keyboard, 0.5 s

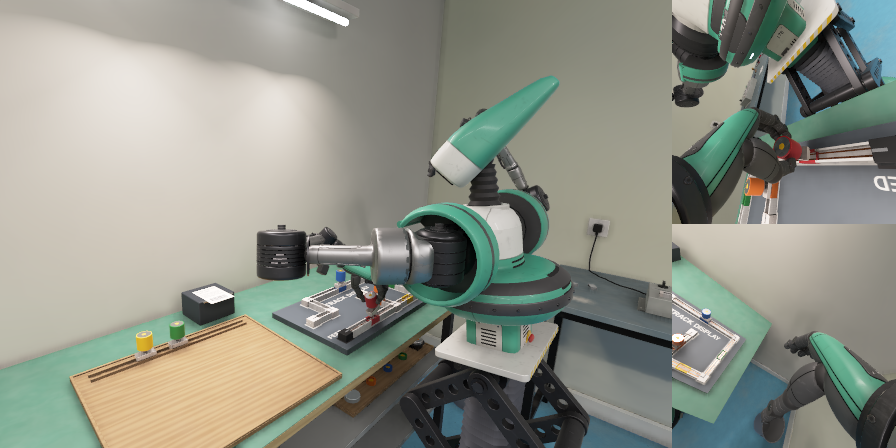R 395 85 1295, 0 100 0, -75 0 66, 96, tips 15 -12 123, 21 106 124, 4 106 125, -13 107 122, -28 104 102. L 115 429 982, 24 94 24, -95 17 27, 27, tips 15 -26 124, 24 -69 125, 6 -68 125, -10 -43 56, -22 -42 51. Base. Camera 1351, 1 21 98, 100 -3 0

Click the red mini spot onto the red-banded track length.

L> a3 f12 k1 q2 l1 x15
